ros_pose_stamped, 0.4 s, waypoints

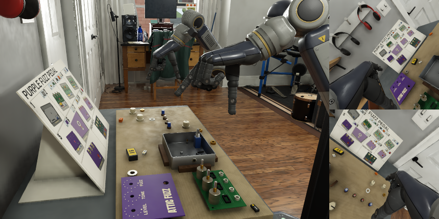R 506 -276 189, 0 0 -100, 100 0 0, 72, tips 15 -12 123, 15 105 124, 6 43 75, -10 40 66, -22 39 60. L 497 196 243, 31 4 -95, -91 32 -28, 72, tips 15 12 123, 15 -105 124, 6 -43 75, -10 -40 66, -22 -39 60. Base. Camera 669 680 405, -17 -93 -34, -99 17 1
right_pose: {position: {x: 0.5055, y: -0.2764, z: 0.1893}, orientation: {x: -0.707, y: -0.707, z: 0.000, w: 0.001}}
right_gripper: {position: 0.0715}
right_thumb: {thumb_x: 0.0151, thumb_y: -0.0123, thumb_z: 0.1230}
right_index: {index_x: 0.0151, index_y: 0.1052, index_z: 0.1238}
right_middle: {middle_x: 0.0061, middle_y: 0.0433, middle_z: 0.0747}
right_ring: {ring_x: -0.0098, ring_y: 0.0397, ring_z: 0.0659}
right_little: {little_x: -0.0215, little_y: 0.0387, little_z: 0.0595}
left_pose: {position: {x: 0.4966, y: 0.1956, z: 0.2434}, orientation: {x: -0.577, y: 0.802, z: -0.074, w: 0.137}}
left_gripper: {position: 0.0715}
left_thumb: {thumb_x: 0.0151, thumb_y: 0.0123, thumb_z: 0.1230}
left_index: {index_x: 0.0150, index_y: -0.1052, index_z: 0.1238}
left_middle: {middle_x: 0.0060, middle_y: -0.0432, middle_z: 0.0747}
left_ring: {ring_x: -0.0097, ring_y: -0.0403, ring_z: 0.0660}
left_little: {little_x: -0.0215, little_y: -0.0385, little_z: 0.0597}
base: {forward: 0.0000, left: 0.0000, turn_left: 0.000}

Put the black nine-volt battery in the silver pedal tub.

right_pose: {position: {x: 0.5054, y: -0.2762, z: 0.1891}, orientation: {x: -0.707, y: -0.707, z: 0.001, w: 0.002}}
right_thumb: {thumb_x: 0.0149, thumb_y: -0.0120, thumb_z: 0.1231}
right_index: {index_x: 0.0159, index_y: 0.1056, index_z: 0.1242}
right_middle: {middle_x: 0.0061, middle_y: 0.0433, middle_z: 0.0746}
right_ring: {ring_x: -0.0098, ring_y: 0.0398, ring_z: 0.0657}
right_little: {little_x: -0.0213, little_y: 0.0386, little_z: 0.0600}
left_pose: {position: {x: 0.3993, y: 0.2283, z: 0.1704}, orientation: {x: -0.539, y: 0.842, z: -0.010, w: 0.008}}
left_gripper: {position: 0.0714}
left_thumb: {thumb_x: 0.0151, thumb_y: 0.0120, thumb_z: 0.1231}
left_index: {index_x: 0.0149, index_y: -0.1054, index_z: 0.1241}
left_middle: {middle_x: 0.0060, middle_y: -0.0432, middle_z: 0.0746}
left_ring: {ring_x: -0.0097, ring_y: -0.0405, ring_z: 0.0661}
left_little: {little_x: -0.0213, little_y: -0.0386, little_z: 0.0592}
base: {forward: -0.0001, left: 0.0000, turn_left: 0.000}
